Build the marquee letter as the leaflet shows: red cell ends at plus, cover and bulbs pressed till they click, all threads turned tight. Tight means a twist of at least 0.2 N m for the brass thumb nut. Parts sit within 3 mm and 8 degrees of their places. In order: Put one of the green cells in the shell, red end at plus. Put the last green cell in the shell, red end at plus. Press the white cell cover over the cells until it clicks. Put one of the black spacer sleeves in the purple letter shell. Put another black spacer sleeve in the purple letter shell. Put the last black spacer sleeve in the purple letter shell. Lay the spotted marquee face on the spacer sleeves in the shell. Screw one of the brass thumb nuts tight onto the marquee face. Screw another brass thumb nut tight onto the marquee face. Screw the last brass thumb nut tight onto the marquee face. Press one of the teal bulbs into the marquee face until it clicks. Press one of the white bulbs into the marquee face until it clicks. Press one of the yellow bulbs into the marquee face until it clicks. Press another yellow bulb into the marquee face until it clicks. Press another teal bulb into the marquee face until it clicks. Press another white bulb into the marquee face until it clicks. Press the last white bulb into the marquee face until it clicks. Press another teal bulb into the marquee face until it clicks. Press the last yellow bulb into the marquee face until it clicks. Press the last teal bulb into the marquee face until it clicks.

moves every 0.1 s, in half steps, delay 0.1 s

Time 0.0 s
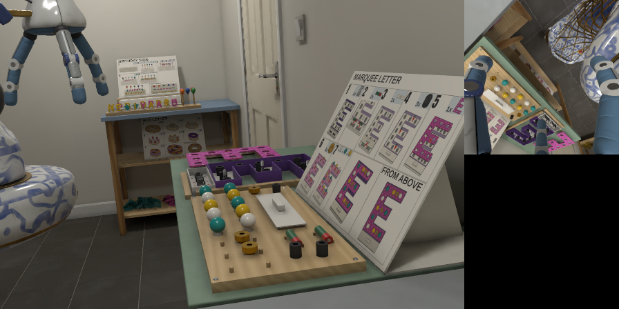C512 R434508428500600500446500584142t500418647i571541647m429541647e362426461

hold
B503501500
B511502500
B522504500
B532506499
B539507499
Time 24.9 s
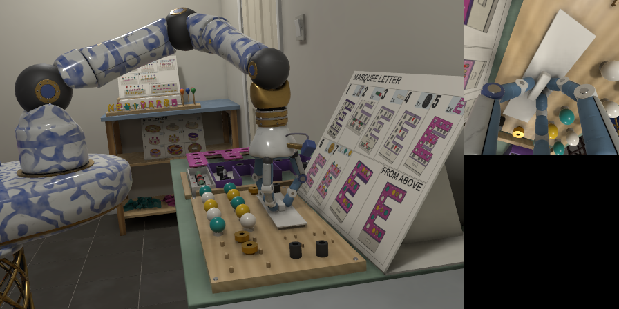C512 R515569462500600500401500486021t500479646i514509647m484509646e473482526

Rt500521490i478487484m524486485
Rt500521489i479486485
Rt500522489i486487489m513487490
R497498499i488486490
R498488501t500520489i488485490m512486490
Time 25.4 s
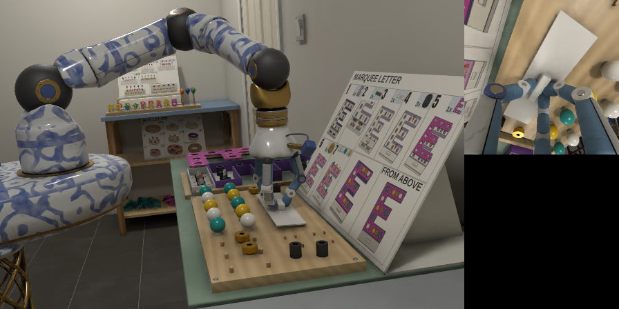C512 R515569462500600500401500486008t500483646i506508642m493508643e473482526

R497474504t500520489
R490458516e483480520
R480448535t500521488i489484489m511485489e469470536
R466454561e455466556
R452466581i490483490m511484490e439466573
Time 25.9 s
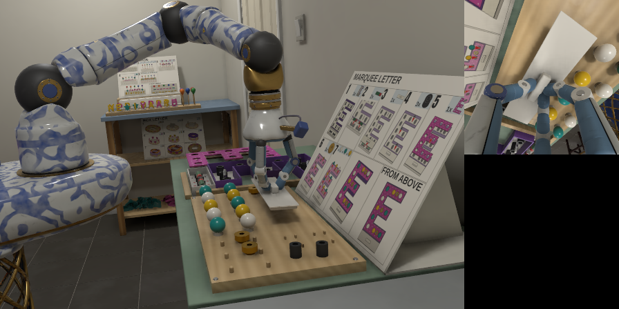C512 R512560467500600500401500486008t500483646i505508643m493507643e469478530

R443482598e427474581
R437494608e416480585
R433498614i491483490m510484490e406484583
R434500611e402488576
R433502612501498502500i492483491m509484491e395492571
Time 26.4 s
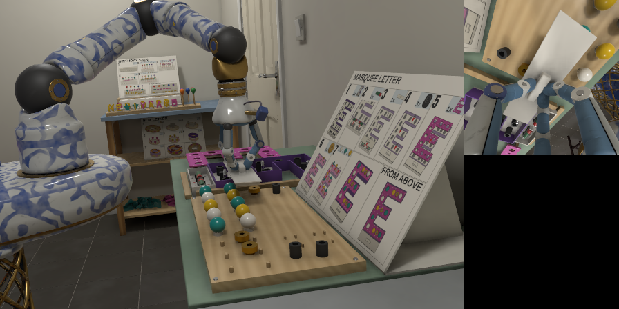C512 R496556493501600500401501486008t500483646i506507643m493507643e449471551

R433502612e390496562
R434506611e387502552
R435514609t500523487i493483491m508484491e388510545
R441522599
R450526585
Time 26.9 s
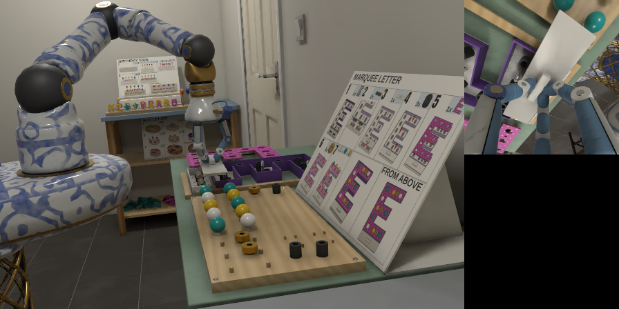C512 R479559522501600500401501485008t500483646i506507643m493507643e420471567

R465522559i494483492m506484492
R478514536
R490506516
R497502506t500523486i495482492m505484492
hold
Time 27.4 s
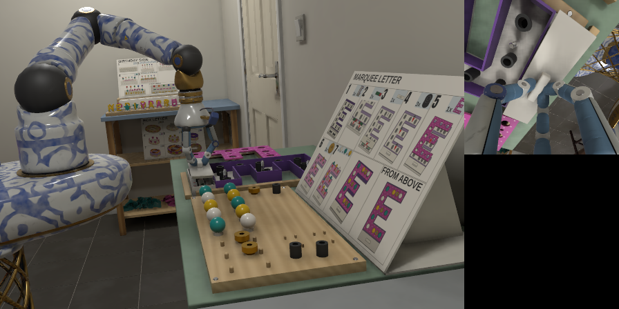C512 R472563533500600500401500485008t500483646i506507643m493507643e406473571

hold
R499508498500498496500t500522488i483488486m517488486
R497516499500498491500t500523488i482487485m518487485
R496520500t500524487i481486484m519487484
R497522499t500523487i482485484m518486484
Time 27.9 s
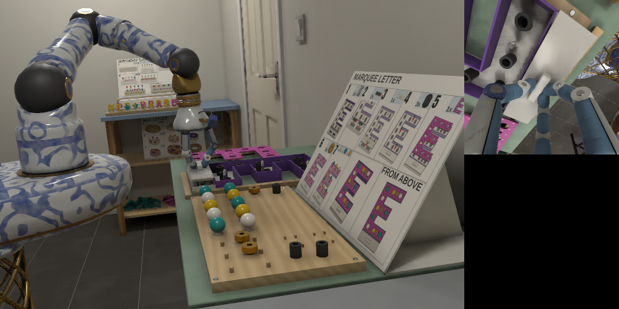C512 R472565533504600500401504484007t500483646i505507643m494507643e404473571

R502522499t500522488i483485485
R502520499e506518508
R500516500i483486486m517486486e504516507
R500518500i483486485
Rt500522488m517486485
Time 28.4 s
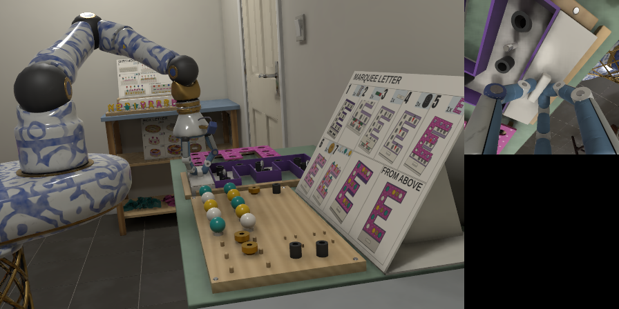C512 R472569533505600500401505484007t500484645i505508643m494508643e405476572

R500516500t500522488i482485485
Rt500523487i482484483m519484483
hold
R500514500i481485484m519485484
R500508500t500516492i488489490m512489490
R500500500t500504498i501497499m499497499
Rt500495502i512503504m489503504
R500498500t500494501i514504504m487504504
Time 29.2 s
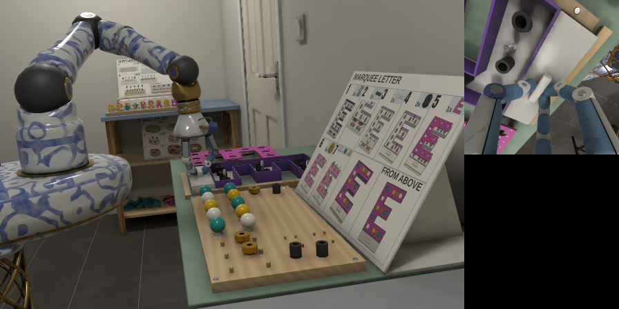C512 R472569533505600500401504484010t500483645i506509642m493509643e405476572

R502490499t500494502i514504505m486503505
R504480498t500496501i510501503m489502503
R511466492500498500500t500499500i503500501m496500501
R523454479500494500500i499499500m501499500
R543458462498488501500t500501500i498499499m503499499
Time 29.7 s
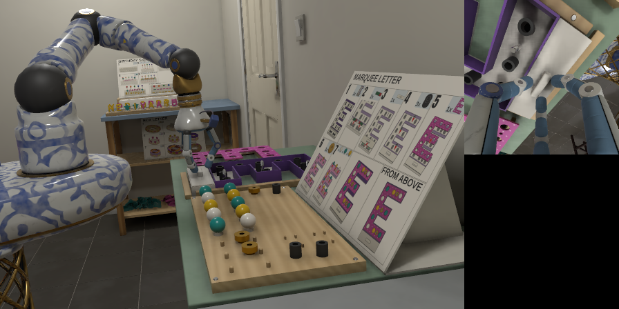C512 R474563532504600500402504483032t500477647i521512647m478512648e405474571

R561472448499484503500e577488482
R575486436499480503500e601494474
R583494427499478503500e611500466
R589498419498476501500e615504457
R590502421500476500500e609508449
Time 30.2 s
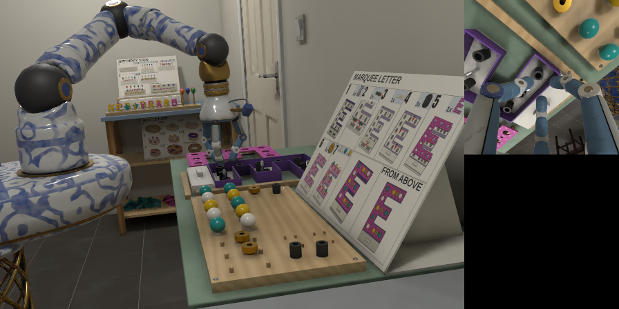C512 R494558515501600500406501465028t500478647i519511647m481511647e432471562

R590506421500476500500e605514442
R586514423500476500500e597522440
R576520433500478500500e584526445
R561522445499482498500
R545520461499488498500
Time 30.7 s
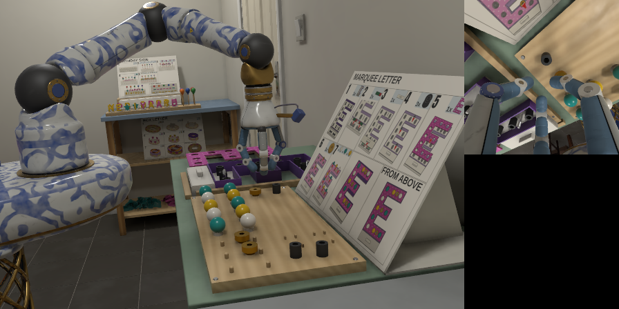C512 R513561498499600500415500448028t500478647i519511647m481511647e453475550

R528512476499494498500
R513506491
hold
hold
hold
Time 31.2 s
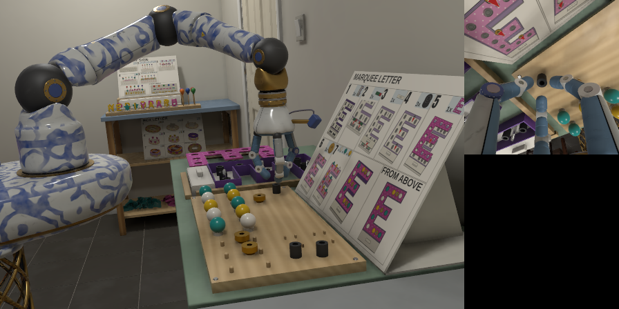C512 R519564493500600500417500445028t500478647i519511647m481511647e460478544

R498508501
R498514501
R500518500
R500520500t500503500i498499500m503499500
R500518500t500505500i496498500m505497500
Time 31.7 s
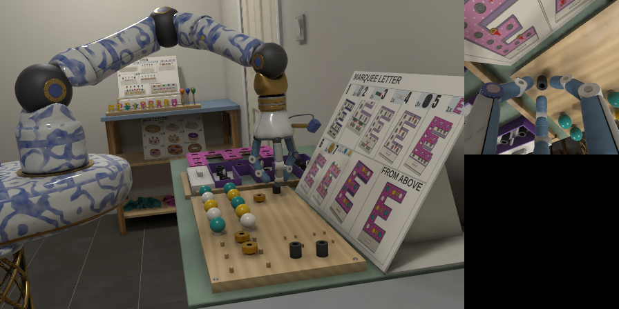C512 R518567493500600500417500445028t500478647i519511647m481511647e461479544

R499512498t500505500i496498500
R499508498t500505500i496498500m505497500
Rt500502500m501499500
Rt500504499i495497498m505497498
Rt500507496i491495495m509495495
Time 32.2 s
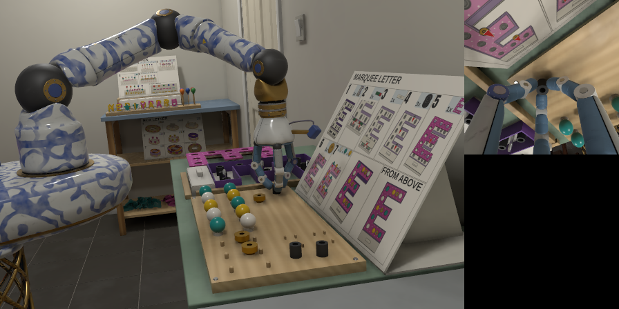C512 R518569493500600500417500445016t500485647i515508647m486508647e461480544

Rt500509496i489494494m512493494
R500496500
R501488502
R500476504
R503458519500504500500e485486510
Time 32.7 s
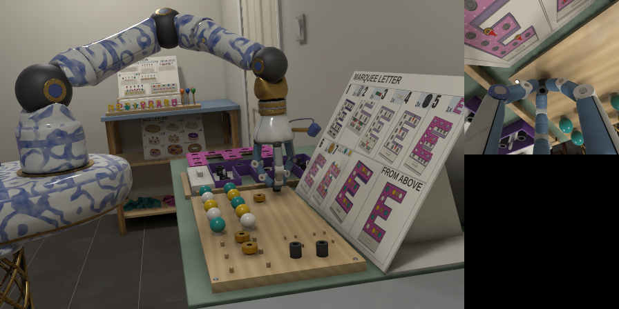C512 R518568493500600500417500445012t500487646i513507646m488507646e461480544

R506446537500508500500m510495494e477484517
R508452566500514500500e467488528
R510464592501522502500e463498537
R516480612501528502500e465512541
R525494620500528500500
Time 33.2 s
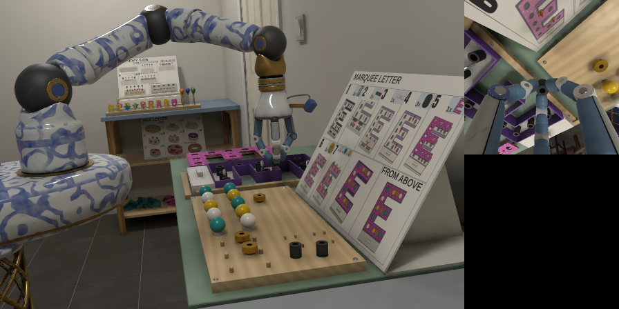C512 R520556509500600500410500456012t500487646i513507646m488507646e454477550

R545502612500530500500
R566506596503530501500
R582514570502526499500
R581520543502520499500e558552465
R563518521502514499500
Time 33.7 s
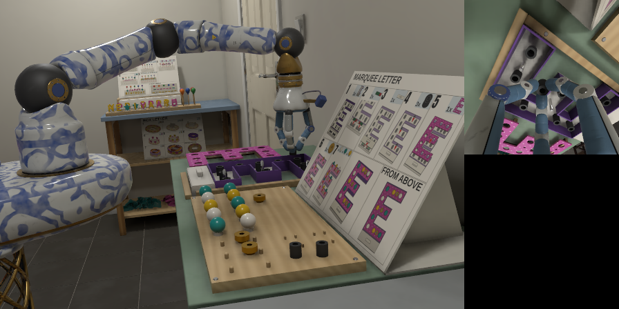C512 R536558534499600499402499480012t500487646i513507646m488507646e456485553

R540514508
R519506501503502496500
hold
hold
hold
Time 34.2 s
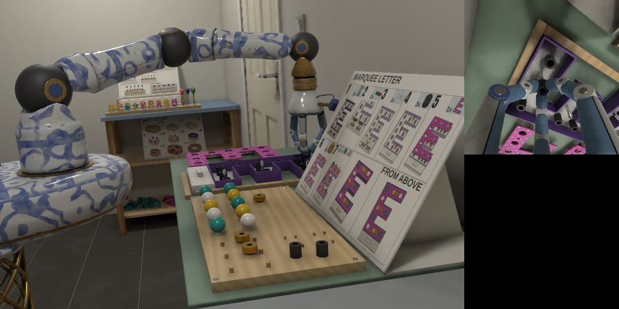C512 R543560536500600500401500484012t500487646i513507646m488507646e463491547

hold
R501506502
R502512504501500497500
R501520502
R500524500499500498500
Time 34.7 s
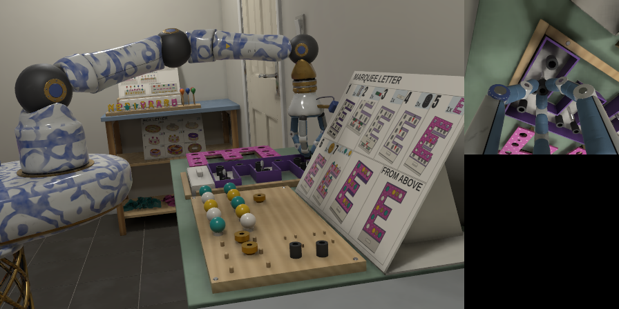C512 R543562537501600500401501484012t500487646i513507646m488507646e463492548

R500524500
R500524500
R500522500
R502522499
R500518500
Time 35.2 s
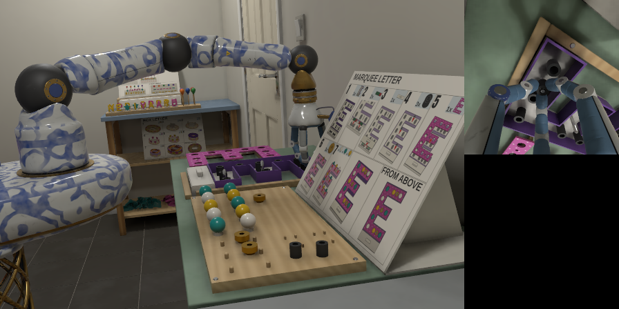C512 R543569537502600500401502484012t500487646i513507646m488507646e463494548

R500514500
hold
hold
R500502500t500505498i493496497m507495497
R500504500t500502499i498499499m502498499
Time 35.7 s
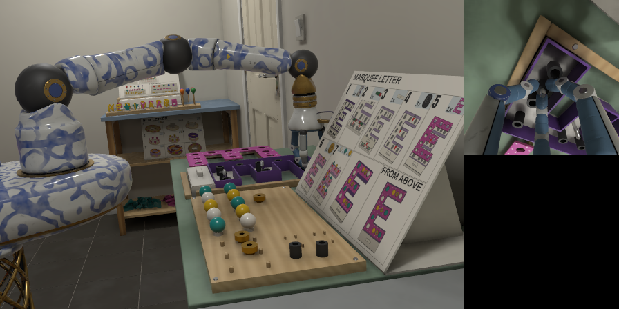C512 R543571537502600500401502484012t500487646i513508646m488507646e463496548

Rt500499500i501500500m499500500
R502502499t500499500i501501500m499501500
R502492499t500498500i502501500m498501500
R499478498i503501500m497501500
R489458497t500498500m498501500
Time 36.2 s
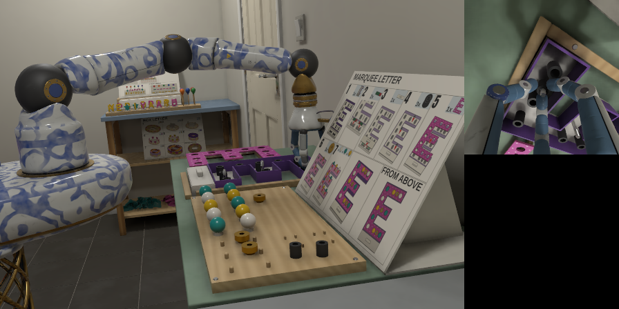C512 R543570537502600500401502484017t500484646i515509646m486508646e463495548

R474442493i502501500e475468518
R450444486500498500500t500495500i503502501m497502501
R425454478500496500500
R401472466499494503500m497501500
R389488457499492503500m498501500e427454538
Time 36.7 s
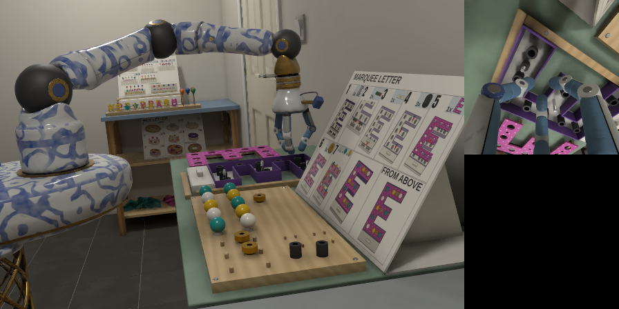C512 R531557533503600501402503483025t500479646i518511646m483510647e454485554

R386496447499492503500t500499500e431460532
R386498438499492503500i501500500e440462523
R393500425497490504500e455464510
R403502415497490504500e471466497
R422500403497490504500e498470483
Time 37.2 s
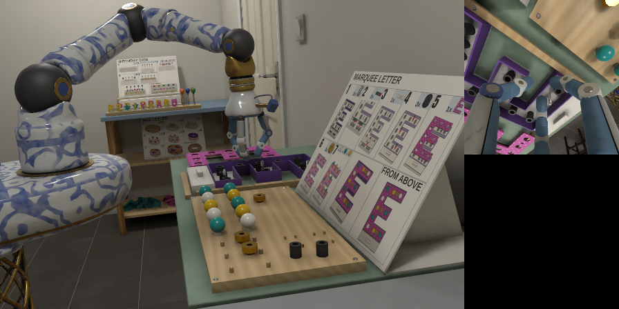C512 R502556517502600501403503475027t500478646i519511646m481511646e438474561

R437500389497488504500e522470468
R462500380496486502500e548478454
R481500374498488501500e568484440
R501500373499488503500e579492427
R517500374498488501500e583502418
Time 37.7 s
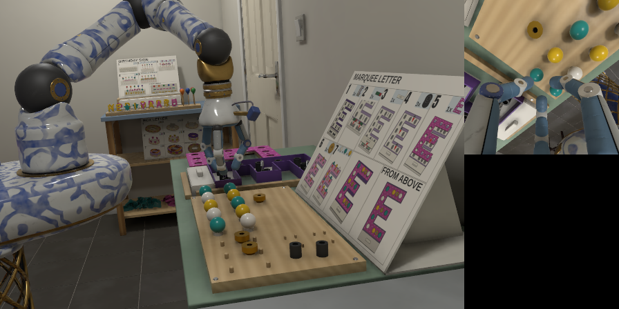C512 R491557487501600501406502465028t500478646i519511646m481511646e445466551

R530500373498488501500
R538498378498490501500
R545500379497490499500
R549500382497490499500e562526402
R551500383497490499500e556534400
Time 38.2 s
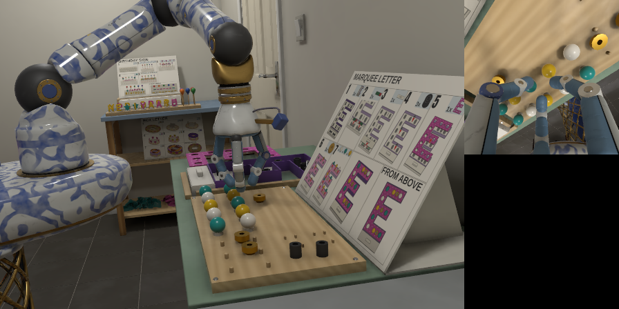C512 R500557455500600501410500455028t500478646i519511646m481511646e466468526

R551502383499490498500e547536396
R551508383499490498500e540540391
R548516385499490498500e532544388
R543526396499490498500e522546396
R533530413498492496500e512540410
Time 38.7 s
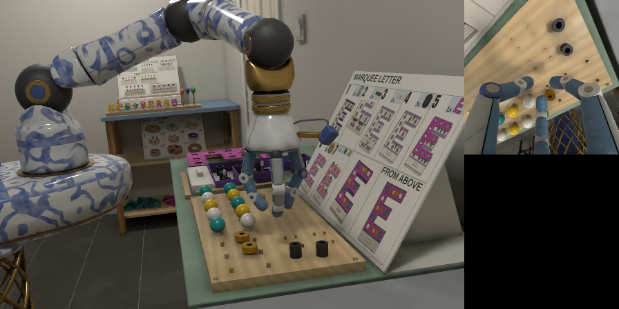C512 R513559424499600501415499447028t500478646i519511646m481511646e478478497

R523524436498494496500e505532436
R514514461
R508506485
hold
R502500499
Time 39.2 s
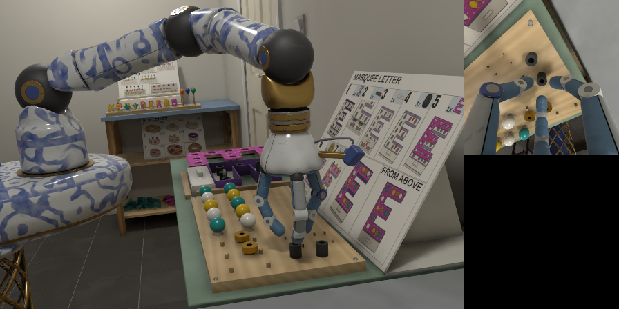C512 R517564412500600500417500444028t500478646i519511646m481511646e479486482

hold
R500502500
R500508500
R502514499
R502518499
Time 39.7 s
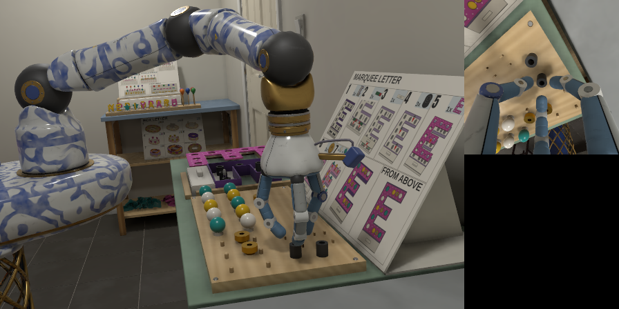C512 R518565412500600500417500444028t500478646i519511646m481511646e480486482

R500518500t500502500i498499500m502499500
R500516500t500505500i496498500m504498500
R500514500
R500508500t500505500i496498500m504497500
Rt500504500i496498500m504498500
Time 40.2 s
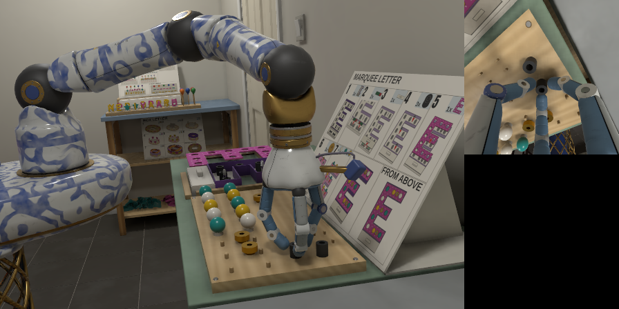C512 R518569412500600500417500444020t500483646i516509646m485509647e480488481

Rt500503499i496498498m504498498
Rt500506497i492496496m508496496
Rt500508496i489494494m511494494
R500498500i491494495m510494495
R498488501
